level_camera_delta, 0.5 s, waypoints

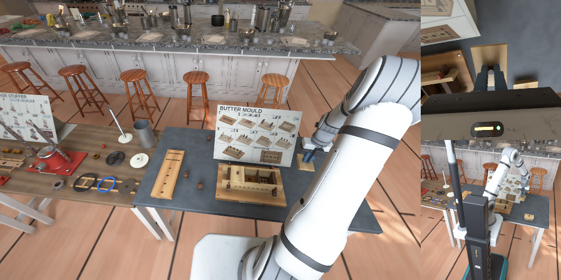R 447 626 471, 0 100 0, 98 0 -21, 11. Base. Camera 1563, 0 72 69, 100 0 0

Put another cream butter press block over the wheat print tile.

R310493464500493500489 B500500500
